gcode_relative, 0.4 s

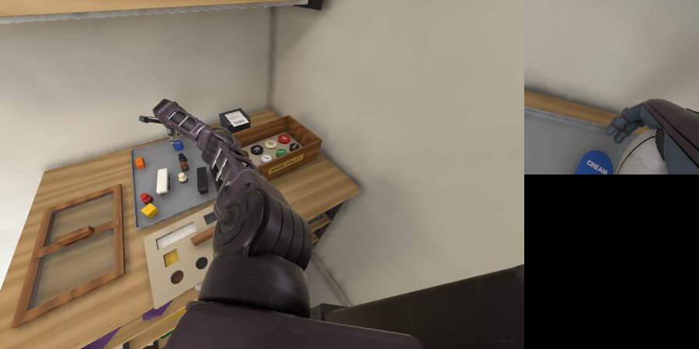R 510 -646 64, 25 6 -97, 23 -97 0, 53, tips 12 7 105, 20 72 106, 5 72 106, -8 33 55, -18 32 50. Base. Head -83 49. Camera 60 -81 525, 8 -65 -75, -99 -12 0

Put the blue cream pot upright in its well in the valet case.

G91 G1 X-1.1 Y-0.9 Z-15.2 A0.0 B0.0 C0.0 S53.3
